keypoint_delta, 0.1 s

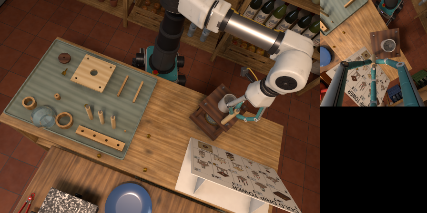R 379 723 303, 0 100 3, 100 0 9, 14, tips 0 -13 199, 12 7 200, -12 7 199. Base. Camera 1037, 13 91 39, 99 -15 0

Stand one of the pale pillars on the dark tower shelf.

R528503501514499499486499496t500505498i494496498m508496497 B500500500
